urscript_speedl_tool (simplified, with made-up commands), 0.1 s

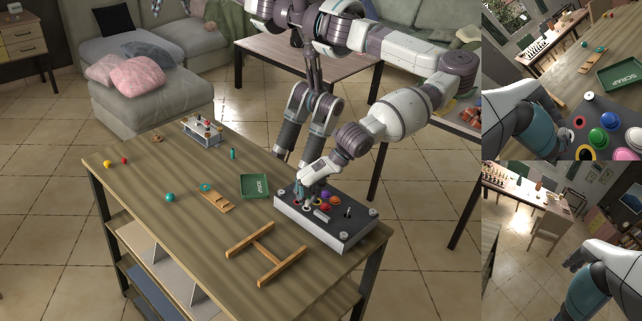R -308 550 1867, 1 100 0, -97 1 -25, 119, tips 21 -14 152, 30 130 154, 6 130 155. L 218 872 966, -1 100 0, 95 0 32, 6, tips 21 -39 153, 24 -75 155, 9 -55 79. Base. Camera 1862, 0 60 80, 100 0 0

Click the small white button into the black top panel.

right: speedl(in_tool([0.000, 0.000, 0.000, 0.00, 0.00, 0.00]), a=5)
right: rq_move(0)
right: set_thumb([0.000, 0.000, 0.000])
right: set_index([0.000, 0.000, 0.000])
right: set_middle([0.000, 0.000, 0.000])
left: speedl(in_tool([0.000, 0.000, 0.000, 0.00, 0.00, 0.00]), a=5)
left: rq_move(255)
left: set_thumb([0.000, 0.000, 0.000])
left: set_index([0.000, 0.000, 0.000])
left: set_middle([0.000, 0.000, 0.000])
set_base([0.000, 0.000, 0.00])
